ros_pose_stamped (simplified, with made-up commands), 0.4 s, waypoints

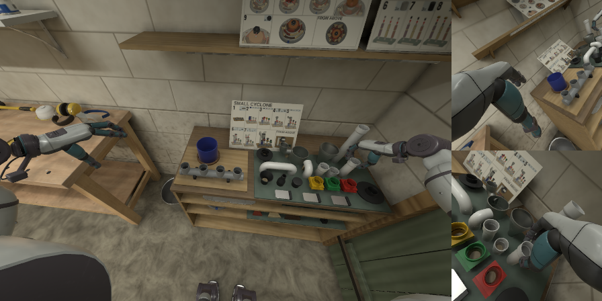R 644 -588 148, 0 0 -100, 92 39 0, 38, tips 21 29 153, 30 88 155, 5 87 154. L 445 482 335, 36 -20 -91, -79 45 -41, 119, tips 21 14 152, 30 -130 154, 6 -130 154. Base. Camera 122 8 754, 65 7 -76, 11 -99 0
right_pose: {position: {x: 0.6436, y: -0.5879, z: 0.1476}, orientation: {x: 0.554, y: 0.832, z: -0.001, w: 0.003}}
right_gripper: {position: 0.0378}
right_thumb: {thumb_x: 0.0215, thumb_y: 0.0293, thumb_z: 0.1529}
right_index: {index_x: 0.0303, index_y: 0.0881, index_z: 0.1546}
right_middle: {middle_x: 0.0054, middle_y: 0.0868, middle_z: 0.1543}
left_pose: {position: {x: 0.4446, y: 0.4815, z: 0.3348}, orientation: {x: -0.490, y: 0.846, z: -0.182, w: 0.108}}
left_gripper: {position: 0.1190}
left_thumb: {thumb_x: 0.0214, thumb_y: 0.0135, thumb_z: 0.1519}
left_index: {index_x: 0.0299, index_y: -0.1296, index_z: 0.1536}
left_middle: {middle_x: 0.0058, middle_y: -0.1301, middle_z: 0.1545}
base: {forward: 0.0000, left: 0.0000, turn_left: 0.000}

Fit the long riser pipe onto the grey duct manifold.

right_pose: {position: {x: 0.6416, y: -0.5715, z: 0.2313}, orientation: {x: 0.554, y: 0.832, z: -0.001, w: 0.002}}
right_gripper: {position: 0.0235}
right_thumb: {thumb_x: 0.0236, thumb_y: 0.0461, thumb_z: 0.1490}
right_index: {index_x: 0.0292, index_y: 0.0742, index_z: 0.1517}
right_middle: {middle_x: 0.0064, middle_y: 0.0808, middle_z: 0.1524}
left_pose: {position: {x: 0.4443, y: 0.4819, z: 0.3345}, orientation: {x: -0.490, y: 0.846, z: -0.182, w: 0.108}}
base: {forward: 0.0000, left: 0.0001, turn_left: 0.000}
